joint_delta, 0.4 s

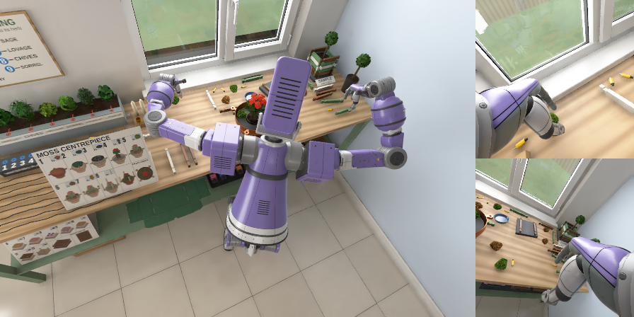R joints 141 86 -67 112 96 -94 20, 422 -370 1132, 0 0 -100, 99 15 0, 43, tips 15 7 125, 15 86 125, 7 43 75, -10 40 66. L joints 110 80 -81 79 86 -48 27, 566 511 901, 9 -23 -97, -93 -37 1, 20, tips 15 -22 125, 15 -72 126, 7 -44 74, -10 -40 66. Torso joints 351. Base. Camera -502 152 1947, 54 -2 -84, 10 -99 9

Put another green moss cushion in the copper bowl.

R500500500500500500500501t500500500i500501500r500500500 L489520495532346481751513t500509500i499492500r500500500 B500500500
